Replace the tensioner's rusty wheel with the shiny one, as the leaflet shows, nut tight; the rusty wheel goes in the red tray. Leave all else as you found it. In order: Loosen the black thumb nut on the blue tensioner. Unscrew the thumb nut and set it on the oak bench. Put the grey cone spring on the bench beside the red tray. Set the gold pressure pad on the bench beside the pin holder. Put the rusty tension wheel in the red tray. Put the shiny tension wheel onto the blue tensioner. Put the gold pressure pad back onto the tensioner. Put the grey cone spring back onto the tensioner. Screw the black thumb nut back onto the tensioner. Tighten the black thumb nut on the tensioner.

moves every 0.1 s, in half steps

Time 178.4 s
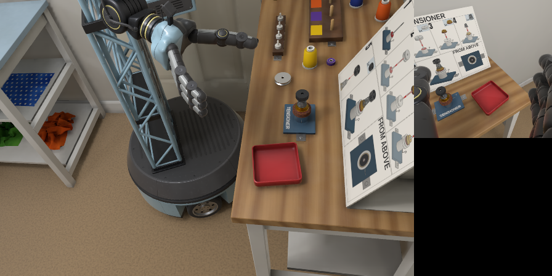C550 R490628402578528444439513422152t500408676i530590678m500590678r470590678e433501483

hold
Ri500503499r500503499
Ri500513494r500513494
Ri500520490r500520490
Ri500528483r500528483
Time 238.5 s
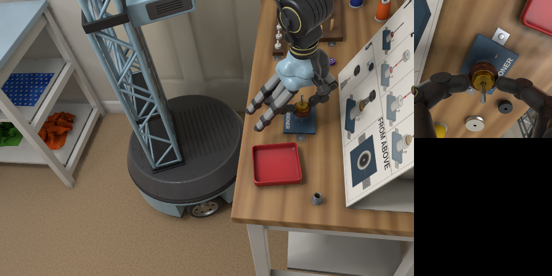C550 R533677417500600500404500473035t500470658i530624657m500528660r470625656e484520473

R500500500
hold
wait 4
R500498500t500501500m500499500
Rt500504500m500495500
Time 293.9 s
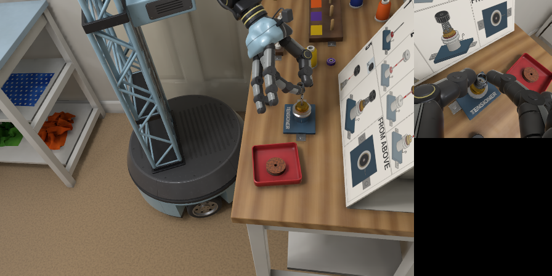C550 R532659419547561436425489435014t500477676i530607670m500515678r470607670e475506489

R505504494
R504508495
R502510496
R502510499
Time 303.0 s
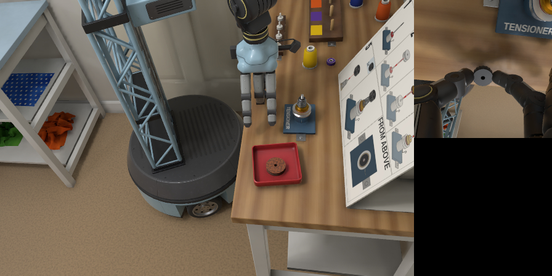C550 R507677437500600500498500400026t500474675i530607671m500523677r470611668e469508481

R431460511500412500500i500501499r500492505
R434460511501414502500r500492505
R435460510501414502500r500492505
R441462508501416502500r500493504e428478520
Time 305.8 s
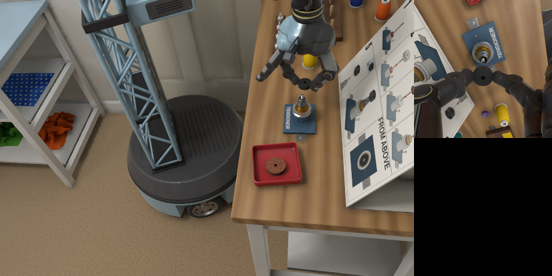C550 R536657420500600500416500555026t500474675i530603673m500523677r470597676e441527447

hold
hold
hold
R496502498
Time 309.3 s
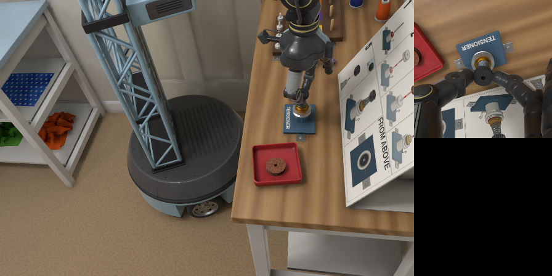C550 R533663417500600500558500581026t500475675i530603673m500524677r470597676e456518460

R500500500500606500500
R500500500500606500500
R500500500500606500500
R500500500500606500500
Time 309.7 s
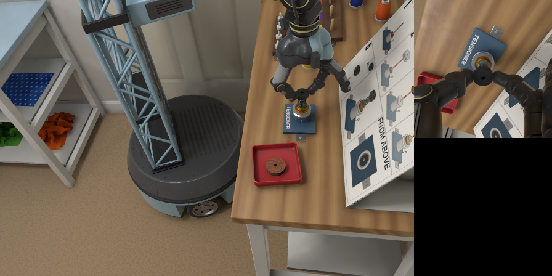C550 R533663417500600500598500520026t500475675i530603673m500524677r470597676e463516466

R500500500500606500500
R500500500500608500500e532494526
R502500499500608500500
R500500500500606500500
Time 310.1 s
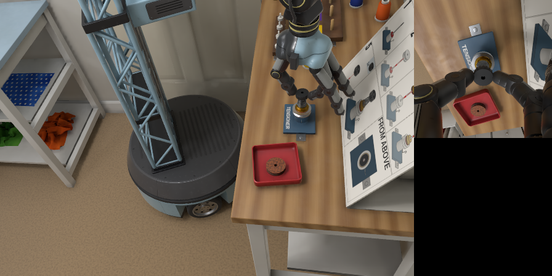C550 R533663417500600500585500447026t500474675i530603673m500524677r470597676e470514472

R500500500500606500500
R500500500500606500500
R500500500500606500500
R500500500500606500500e533500525
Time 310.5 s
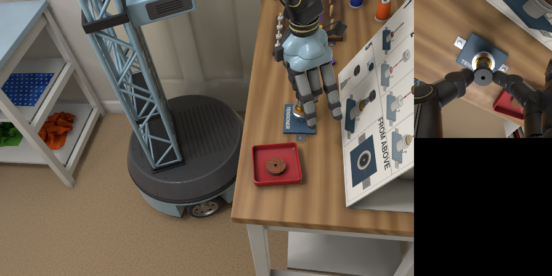C550 R533663417500600500526500403026t500475675i530603673m500524677r470597676e477513479

R500500500500608500500
R499500498500608500500
R500500500500606500500
R500500500500606500500
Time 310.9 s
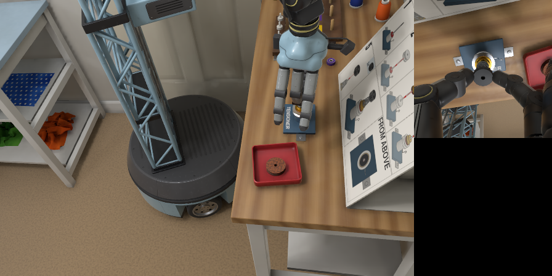C550 R533663417501600500453500412026t500474676i530603673m500524677r470597676e484513484

R500500500501606502500e533506525
R500500500501606502500
R500500500500606500500
R500500500498608501500
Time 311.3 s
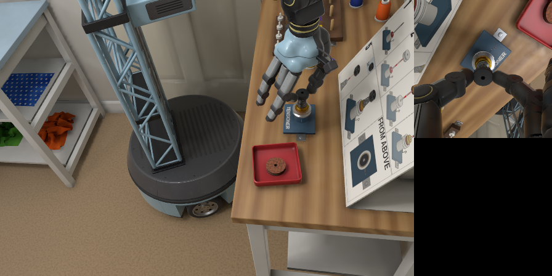C550 R533663417500600500405500468026t500474676i530603673m500524677r470597676e491514490

R500500500500608500500
R500500500500606500500
R500500500500606500500e534510527
R500500500500606500500
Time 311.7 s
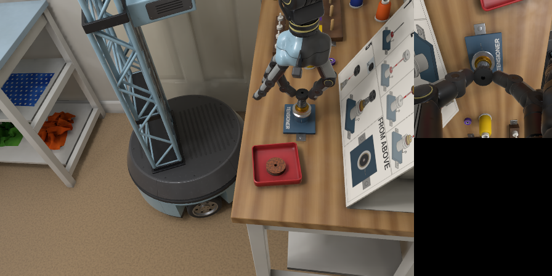C550 R533663417500600500409500541026t500474676i530603673m500524677r470597676e499516496

R500500500500604500500
R501500502500588500500
R500500500498550501500
R500500500
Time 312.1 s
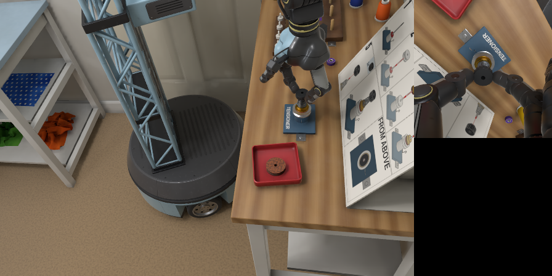C550 R533663417500600499440501580026t500474676i530603673m500524677r470597676e505519501

hold
hold
R500502500502500499500t500505498i500503498m500491498
R501502502502498499500t500501500i500501500m500498500
R501504502500496500500t500499500m500501500
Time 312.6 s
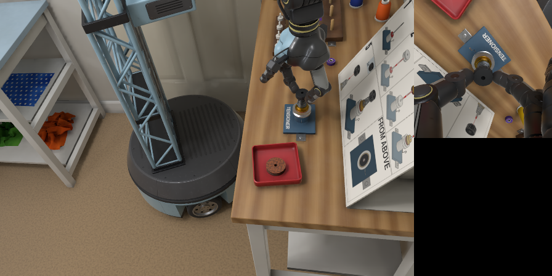C550 R533663417500600500439500580027t500474676i530603674m500524678r470597676e505519501

R500504503500486500500
R500504503500454500500t500499500i500500501m500501500
R497502500500418500500t500499500i500498501
R498500501500398500500t500496500i500502499m500503500r500503498e458484466
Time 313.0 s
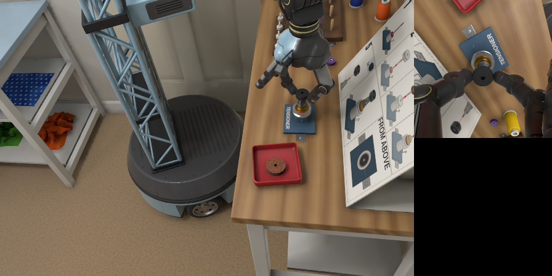C550 R533664417500600500419500558030t500472676i530603673m500526678r470597676e502518498

R500498500500394500500t500496500i500503498
R500496500500394500500i500507496r500505498
R500496500500392500500i500513491r500514492
R500496500500392500500i500509494m500501500r500516490
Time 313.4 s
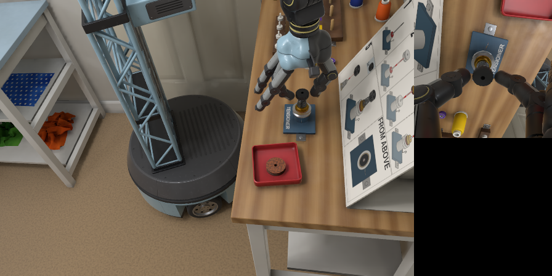C550 R533663417500600500401500487037t500468676i530608671m500528678r470604672e495515492

R500496500499394498500i500512491r500517488
R500498500499394498500i500511491r500512491e458490469
R498498501500394500500i500510492m500501500r500508493
R497498500500394500500i500505496
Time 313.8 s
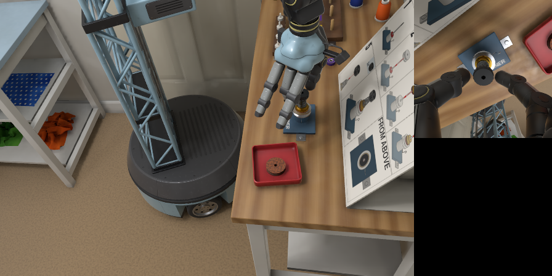C550 R533663417500600499437500423038t500468676i530620661m500529678r470622660e487513486

R500498500500396500500i500504496r500503497
R501498502500394500500r500505496
R500500500500394500500i500503497e461500467
R500500500500394500500i500503497
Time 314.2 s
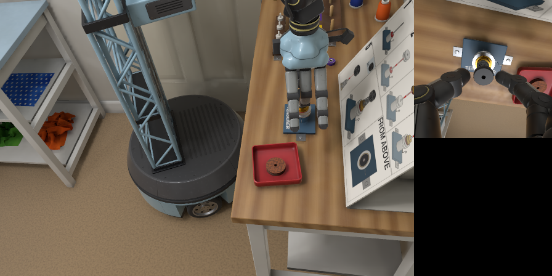C550 R533663417500600499507499400038t500468676i530621660m500529678r470624658e480513481

R497500500500396500500r500501499
R501500502501394502500
R501500502501394502500i500503497
R500500500502394499500
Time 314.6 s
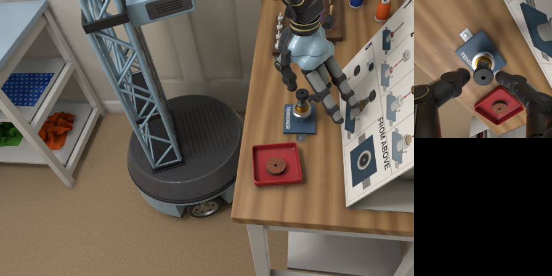C550 R533663417499600500573500431038t500468676i530620661m500530678r470625657e474513475

R497500500502394499500i500503497
R497500500500394500500e461508467
R500500500500394500500i500503497
R500500500500394500500i500503497
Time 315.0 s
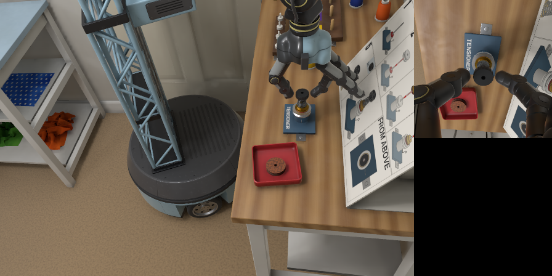C550 R533663417500600500600500499038t500468676i530618663m500530678r470625657e466515469

R500500500500394500500i500503497
R500502500500394500500i500503497
R500502500500396500500e461516464
R500504500500396500500i500505496
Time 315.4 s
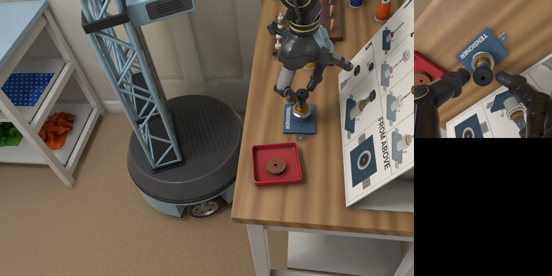C550 R533663417500600500574500567038t500468676i530616665m500530678r470625657e459517462

R500504500500394500500
R500504500500394500500
R498502501500396500500i500505496
R500502500500398500500i500505496e460526462
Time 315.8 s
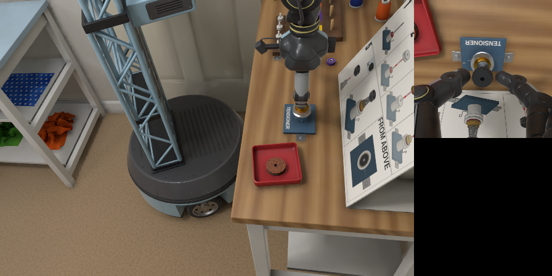C550 R533664417500600500509500600038t500468676i530621660m500530678r470625657e452521455

R500502500500400500500
R500502500500400500500
R501500502502400499500
R501500502502398499500i500502498
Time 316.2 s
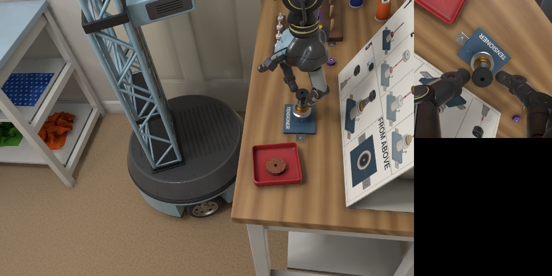C550 R533664417500600500441500581038t500468676i530623659m500530678r470625657e445527448

R497500500500420500500
R500500500500458500500e483516483
R501500502
Ri500503497
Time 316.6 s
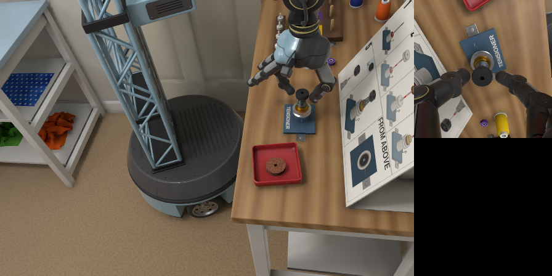C550 R533664417500600500416500554038t500468676i530623659m500530678r470625657e441531444

hold
Rt500502500i500502498m500499500
R500500500500502500500t500505500m500496500
R500500500500504500500
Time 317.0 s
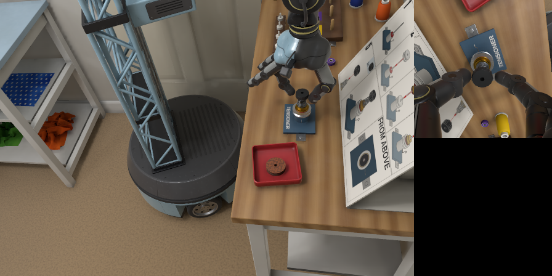C550 R533664417500600500417500555034t500471676i530622660m500527678r470625657e441531444

R500500500500506500500t500505500m500496500
R498498501500506500500t500500499m500496500
R498498501500506500500t500499500m500496500
R498500501500506500500m500495500
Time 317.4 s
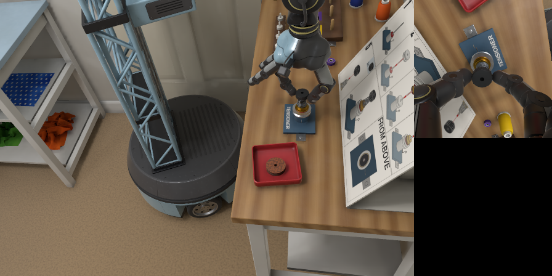C550 R533664417500600500419500559030t500471676i530622660m500524678r470625657e441530444

R501500502500506500500t500505499i500502498m500497499r500499501
R501500502500506500500t500509498i500499501m500492497r500495504
R500500500500506500500t500512497i500495504m500487495r500493506
R500500500500512500500i500492506r500493506
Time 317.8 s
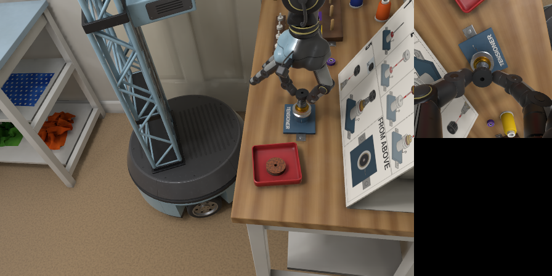C550 R533664417500600500422500562027t500473676i530618663m500523678r470620661e442530445

R500498500500542500500t500511497i500491506m500486496r500492506
R500498500500576500500i500492506r500492506
R501498502500598500500i500492505m500486495r500492506e534470532
R498498501500602500500i500492505r500492505
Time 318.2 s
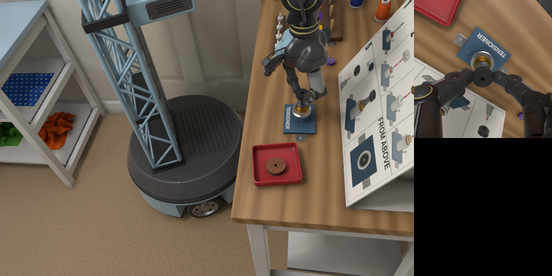C550 R533664417500600500464500593026t500474676i530607670m500523678r470611668e446526449

R498500501500602500500t500510497i500495503r500493505
R498498501498602501500i500495503
R500498500498604501500i500495502r500496502e538478534
R500498500500606500500r500502499
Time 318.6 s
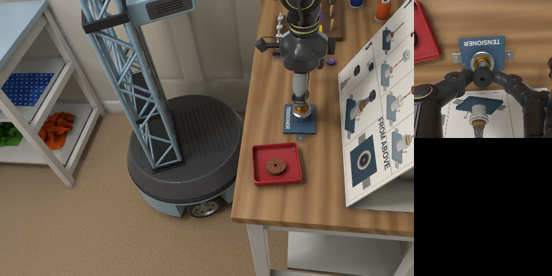C550 R533664417500600500535500594026t500474676i530600674m500523678r470603673e454520457

R498498501500606500500i500497501r500502498
R498498501500606500500i500495502r500499500
R500498500500604500500
R498498501500604500500r500495503
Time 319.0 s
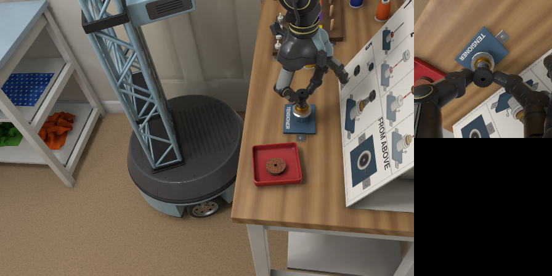C550 R533664417500600500589500545026t500474676i530596676m500524678r470603672e461517464

R498498501501606502500t500509497r500495503
R498498501500606500500e532492526
R498498501500606500500
R498498501500604500500
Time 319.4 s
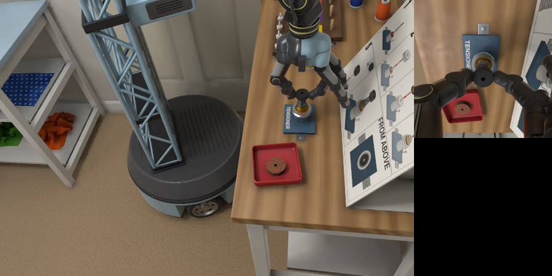C550 R533664417500600500596500472026t500474676i530595676m500524678r470599675e468515469

R500498500500604500500
R498498501500606500500
R498498501500606500500
R500498500500606500500
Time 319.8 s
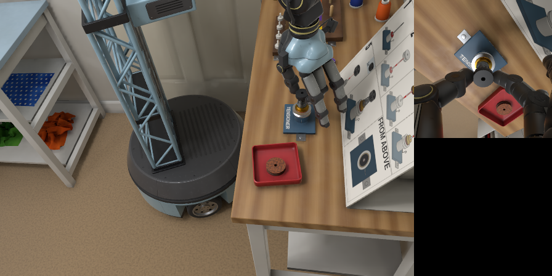C550 R533664417500600500552500415026t500474676i530595676m500524678r470599675e475513476

R500498500500604500500e531498525
R498498501500604500500
R498498501500606500500
R501498502500606500500
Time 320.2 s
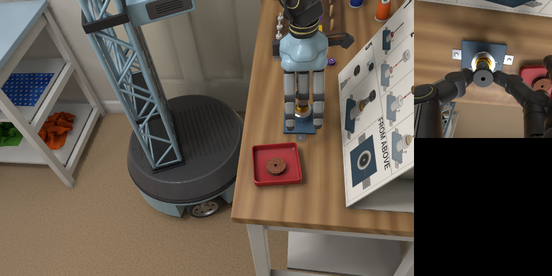C550 R533664417500600500481500402026t500474676i530595676m500524678r470599675e482513481

R498498501501606502500
R498498501500604500500
R500498500500604500500e530504528
R498498501500606500500
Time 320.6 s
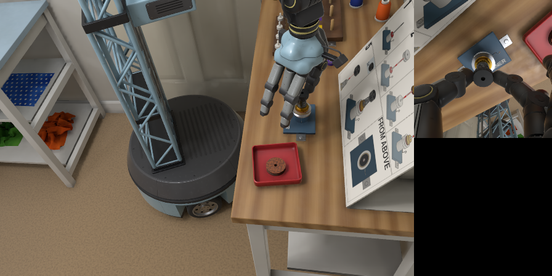C550 R533664417500600500420500440026t500474676i530595676m500523678r470599675e489514487

R498498501500606500500
R500498503500604500500
R500498503500604500500
R501498502500606500500e534510527
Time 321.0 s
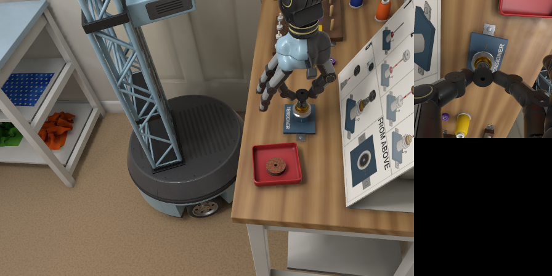C550 R533664417500600500401500510026t500474676i530595676m500523678r470599675e496516493

R501498502501606502500
R500498500500604500500
R500500500500604500500
R501498502500580500500
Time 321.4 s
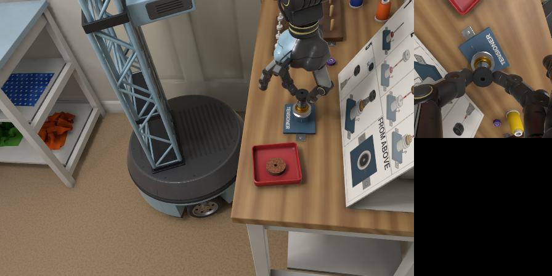C550 R533664417500600500433500574026t500474676i530595676m500523678r470599675e504518499

R501498502500540500500
hold
hold
Rt500509497
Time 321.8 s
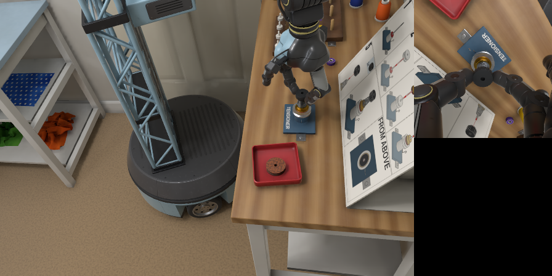C550 R533664417500600500440500580026t500474676i530595676m500523678r470599675e506519501

R500498500500498500500t500504499m500493498
R500498500500496500500t500499500m500499500
R500498500500494500500m500501500
R500498500500486500500t500499500
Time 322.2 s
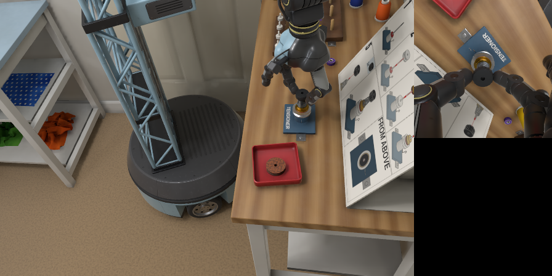C550 R533664417500600500438500578030t500472676i530595676m500525678r470599675e506519501

R498500501500454500500t500499500m500501500
R498500501500418500500t500498500
R498500501500398500500t500496500m500503500
R500498500500394500500t500496500e456484467
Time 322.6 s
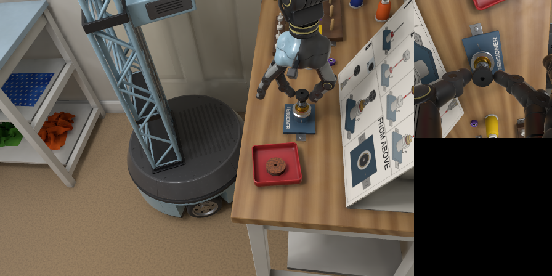C550 R533664417500600500406500533034t500470676i530595676m500527678r470599675e501517497

R500496500500394500500t500498500i500510495r500508495
R500496500500394500500i500519489r500514491
R500496500499394498500i500520488m500501500r500519487
R501496502500394500500i500518488r500515489
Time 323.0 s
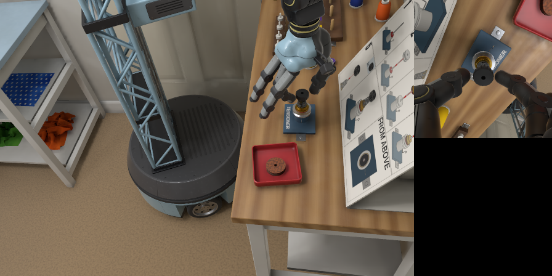C550 R533664417500600499408500460037t500468676i530614665m500529678r470615665e493515491

R498496501500394500500i500511492r500512491
R500498500500394500500i500507494r500507494e458492466
R500498500502394499500i500504496
R499498498502394499500r500501499
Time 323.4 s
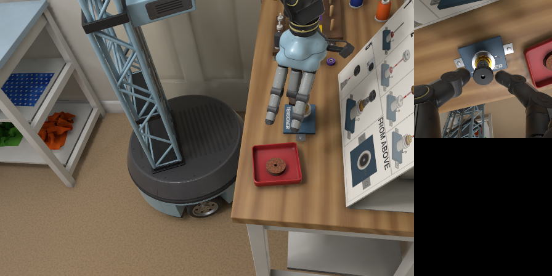C550 R533663417500600500461500408038t500468676i530623658m500529678r470620661e485513485

R500500500500394500500r500505496
R501500502500394500500r500505496
R498500501500394500500i500501500
R497500500500394500500
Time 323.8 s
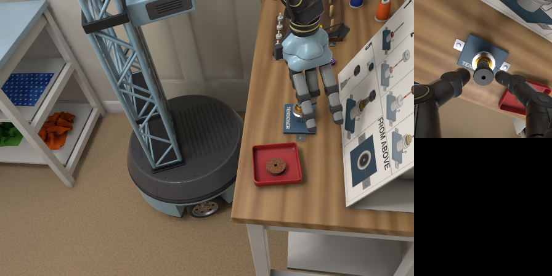C550 R533663417500600500534500406038t500468676i530625656m500529678r470624658e479513480

R500500500500394500500e461502467
R500500500500394500500
R499500498502396499500
R498500501502396499500
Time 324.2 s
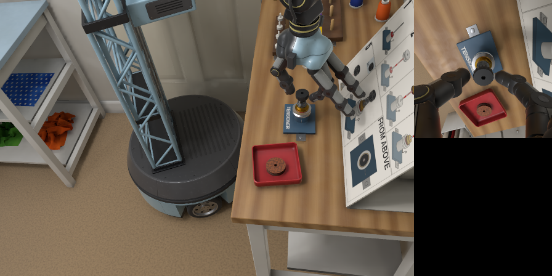C550 R533663417500600500589500454038t500468676i530625657m500529678r470623658e472513473

R500500500500394500500
R500500500500394500500
R500500500500394500500
R498500501500394500500e461514467
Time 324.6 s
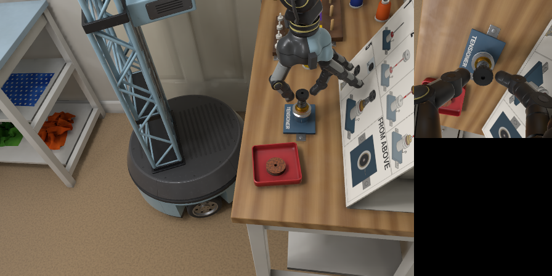C550 R533663417500600500596500527038t500468676i530625657m500529678r470623658e465515467

R498502501500394500500
R499502498500394500500
R500502500500394500500
R500504500500394500500
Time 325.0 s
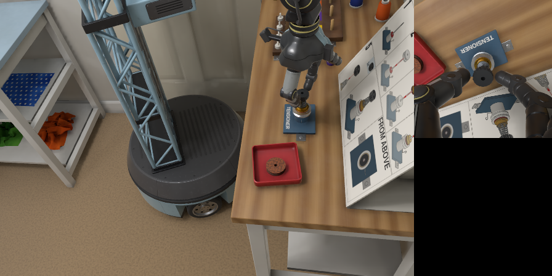C550 R533664417500600500552500585038t500468676i530625657m500529678r470623658e458518461

R500504500500396500500e462522461
R500504500500398500500
R500502500500398500500
R501502502500398500500
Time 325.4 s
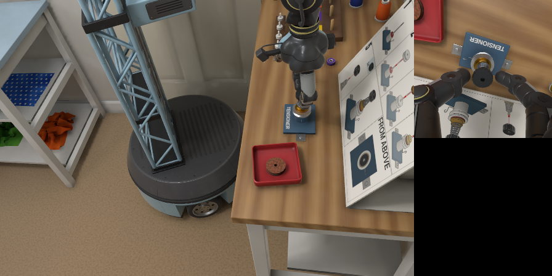C550 R533664417499600500482500598038t500468676i530625657m500529678r470623658e450523453

R501500502500400500500
R500502500500400500500e459532461
R499500498500398500500
R497500500502420499500
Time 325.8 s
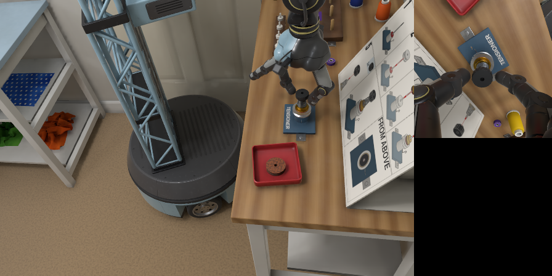C550 R533664417500600500422500563038t500468676i530625657m500529678r470623658e443529446

R500500500502458499500
hold
R501500502
hold
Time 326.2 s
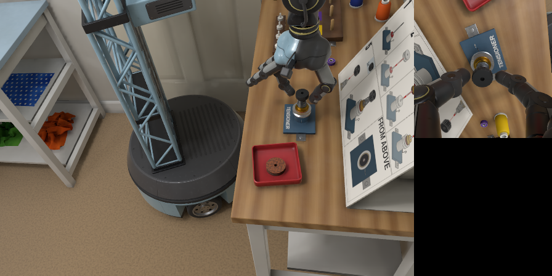C550 R533664417500600500416500554038t500468676i530625657m500529678r470623658e441531444

Rt500502500m500498500
R500500500500504500500t500506500m500494500
R500500500500506500500
R500500500500506500500t500506500m500494500
R498500501500506500500t500500499m500494500
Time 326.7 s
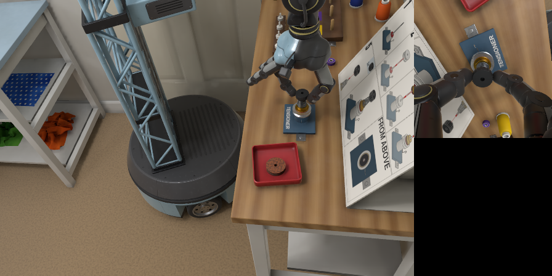C550 R533664417500600500418500557029t500472676i530625657m500524679r470623658e441530444

R498500501500506500500t500503499m500495499r500501499
R500500500500506500500t500507497i500497503m500491496r500498501
Rt500512496i500493506m500486494r500494505
R500498500498506501500i500492506r500492507
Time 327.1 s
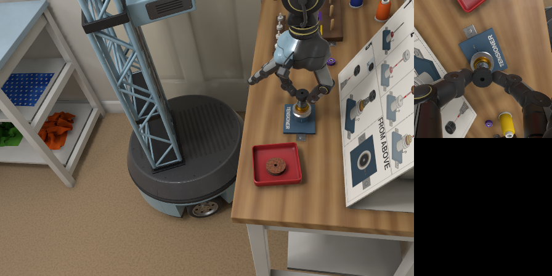C550 R533665417500600500420500560026t500473676i530622659m500523678r470618663e441530444

R500498500498506501500i500492506m500486495r500493505
R500498500500512500500t500510497i500492506r500495504
R500498500500542500500i500492505r500495503
R498498501500578500500i500492505r500494504
